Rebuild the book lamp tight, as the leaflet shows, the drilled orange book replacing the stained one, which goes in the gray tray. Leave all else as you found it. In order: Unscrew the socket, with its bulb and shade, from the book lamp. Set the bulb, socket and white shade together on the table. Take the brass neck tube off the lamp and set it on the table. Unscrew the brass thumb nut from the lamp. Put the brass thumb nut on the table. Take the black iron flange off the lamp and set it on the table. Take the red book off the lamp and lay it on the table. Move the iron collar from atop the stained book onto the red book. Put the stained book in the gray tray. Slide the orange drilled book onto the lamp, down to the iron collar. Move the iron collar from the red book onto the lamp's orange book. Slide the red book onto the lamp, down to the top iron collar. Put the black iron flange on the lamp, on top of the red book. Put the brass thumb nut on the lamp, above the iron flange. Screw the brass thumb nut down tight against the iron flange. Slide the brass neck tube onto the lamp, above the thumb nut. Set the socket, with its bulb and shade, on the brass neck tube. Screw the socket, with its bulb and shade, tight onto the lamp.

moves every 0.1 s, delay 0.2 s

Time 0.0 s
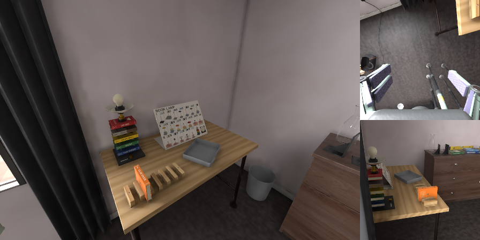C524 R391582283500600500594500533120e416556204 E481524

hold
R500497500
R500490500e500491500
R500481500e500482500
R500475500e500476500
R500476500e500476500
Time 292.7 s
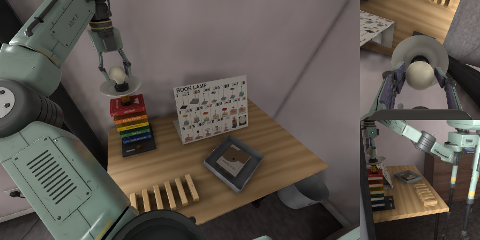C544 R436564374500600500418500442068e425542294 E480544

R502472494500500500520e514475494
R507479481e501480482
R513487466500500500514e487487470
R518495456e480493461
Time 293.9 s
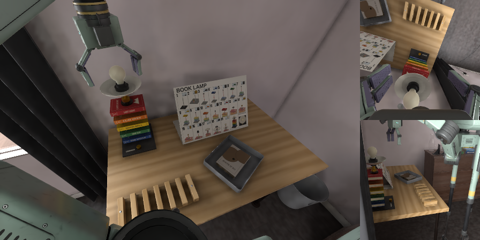C544 R450551341500600501418500443120e419529266 E480544

hold
hold
hold
hold
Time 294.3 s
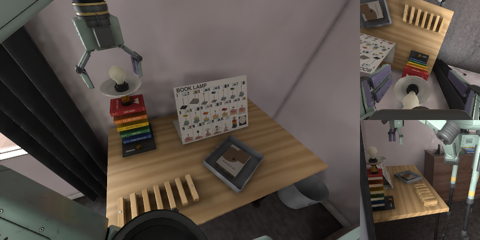C544 R450551340500600500418500442120e418530265 E480544

hold
hold
hold
hold
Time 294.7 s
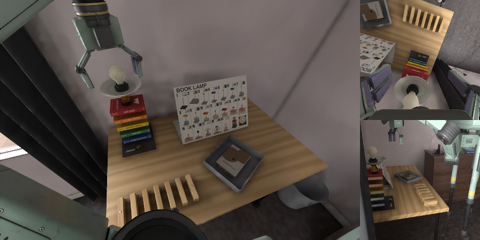C544 R450551340500600500418500442120e418530265 E480544

hold
hold
hold
hold
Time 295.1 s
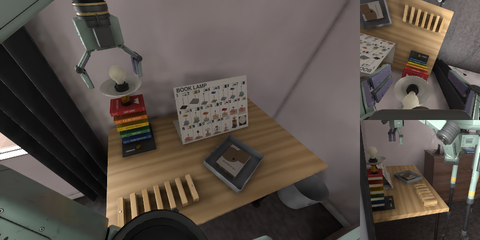C544 R450551340500600500418500442120e418530265 E480544

done
